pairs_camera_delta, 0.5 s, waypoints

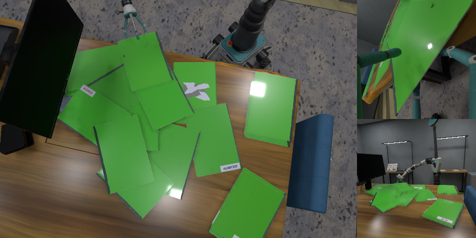R -239 -471 1569, 30 95 6, -10 -3 99, 65, tips 0 -39 199, 33 19 199, -34 20 199. Base. Camera 1418, 1 -25 -97

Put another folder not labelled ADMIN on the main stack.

position x=+0 y=-1 z=-9 grip=-1 thumb thumb_x=+0 thumb_y=+0 thumb_z=+0 index index_x=+0 index_y=+0 index_z=+0 middle middle_x=+1 middle_y=-1 middle_z=+0 | base forward=+0 left=+0 turn_left=+0.0
